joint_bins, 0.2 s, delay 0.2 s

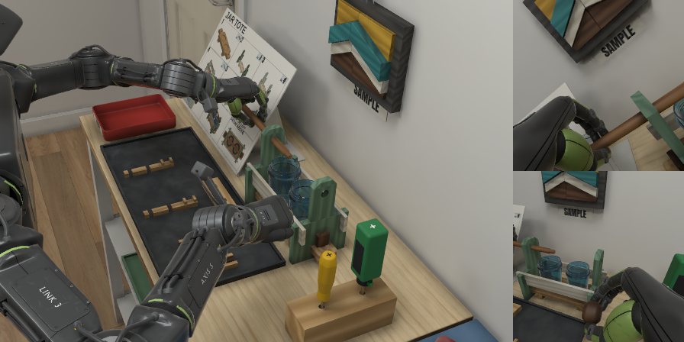R joints 80 68 -83 122 62 -35 69, 488 -150 166, 11 58 -81, 98 9 20, 23, tips 15 27 124, 23 67 125, 6 64 125, -10 43 56, -22 42 51. L joints 68 45 -65 111 21 -78 67, 599 204 170, 42 7 -90, -90 -11 -43, 10, tips 15 -33 124, 24 -58 125, 7 -59 125, -10 -43 56, -22 -41 51. Torso joints 379. Base. Camera 167 -993 916, 28 77 -57, 94 -33 2

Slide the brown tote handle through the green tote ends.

128 128 128 128 128 128 128 22 128 128 128 128 128 128 128 128 128 128 128 128 128 128 128 131 117 125 124 125 122 131 0 128 128 128 128 128 128 128 128 128 128 128 128 128 128 128 128 128 128 128
